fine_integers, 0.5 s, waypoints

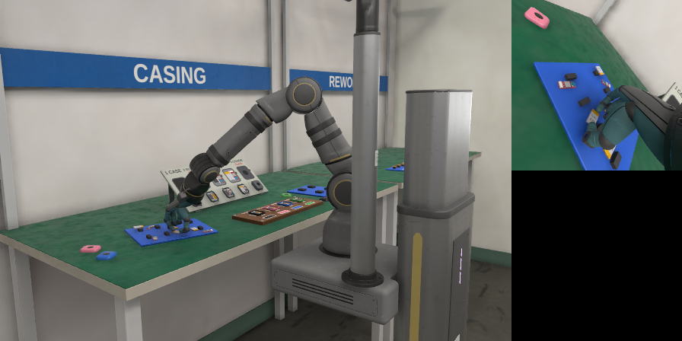R 462 233 7, -1 -1 -100, 100 3 -1, 12, tips 14 22 90, 14 56 92, 5 37 58. Base. Camera -472 998 364, 64 -76 -15, -77 -64 -2
46201,23333,712,-21920,-22486,130,1197,1379,2165,9048,1433,5587,9175,545,3657,5754,0,0,0

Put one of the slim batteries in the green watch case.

46075,18376,5807,-21915,-22487,128,941,1374,2292,8954,1433,5288,9074,544,3657,5742,19,1,0
